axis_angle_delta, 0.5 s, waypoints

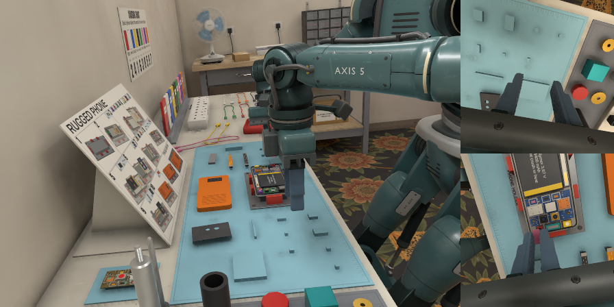R 385 -83 65, 0 24 -97, 100 0 0, 10. L 401 284 124, 0 0 -100, 0 100 0, 40. Base. Camera 497 817 408, 0 -94 -35, -100 3 -9

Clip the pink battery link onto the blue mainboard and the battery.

right position: 0.3 5.4 -1.1; rotation: 0.76 -0.65 0.03 0.2; gripper: 0.8
left position: 0.0 0.0 0.0; rotation: -1.00 0.08 0.02 0.1
base: 0.0 0.0 0.0
